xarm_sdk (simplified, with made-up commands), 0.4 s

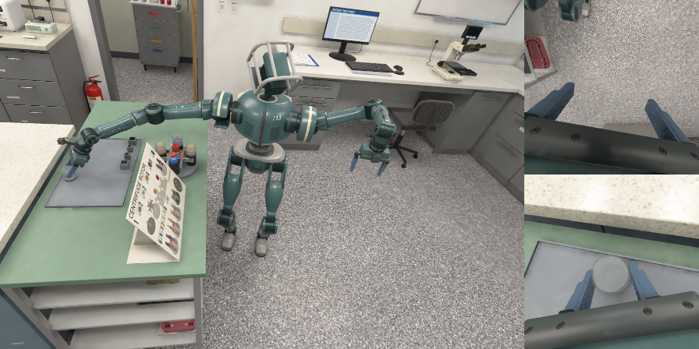R 403 -853 49, 37 -49 -79, -79 -61 1, 51. L 335 473 285, 0 0 -100, 0 100 0, 110. Base. Camera 1343 24 1034, -76 1 -65, -10 99 13
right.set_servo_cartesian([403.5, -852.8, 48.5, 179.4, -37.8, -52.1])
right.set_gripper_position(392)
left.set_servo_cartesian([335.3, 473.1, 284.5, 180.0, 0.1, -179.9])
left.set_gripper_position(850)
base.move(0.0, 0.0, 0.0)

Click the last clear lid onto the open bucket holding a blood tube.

right.set_servo_cartesian([403.3, -852.7, 75.4, 179.5, -37.8, -52.2])
right.set_gripper_position(317)
base.move(0.1, 0.0, 0.0)
